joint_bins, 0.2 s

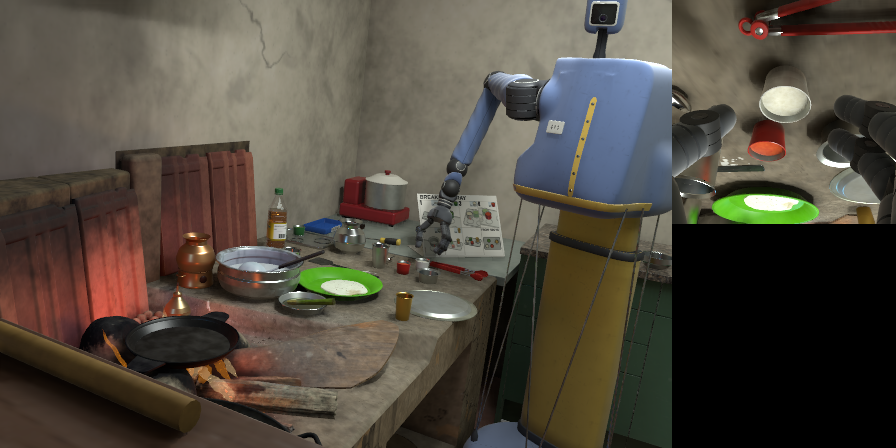R joints 77 134 -147 126 -6 -9 -42, 73 -606 100, 41 6 -91, -15 99 0, 78, tips 0 -51 176, 15 49 178, -15 49 178. Torso joints 893. Base. Camera 1909 1068 748, -60 -76 -23, -79 60 8

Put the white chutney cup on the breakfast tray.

153 140 125 123 106 124 121 130 128 128 128 128 128 128 128 128 128 130 128 128 128
